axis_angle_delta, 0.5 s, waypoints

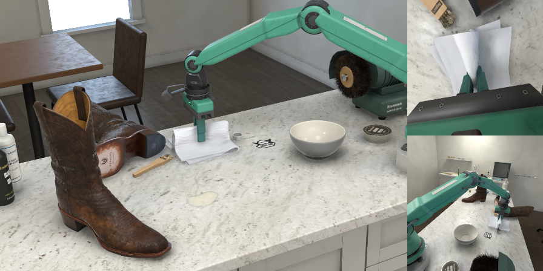R 616 36 945, 1 0 -100, 67 -74 0, 8. Camera 6 1602 1698, 33 -85 -41, -94 -33 -5

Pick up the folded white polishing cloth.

position: -1.1 6.0 9.0; rotation: -0.09 0.93 -0.35 0.5; gripper: 0.4
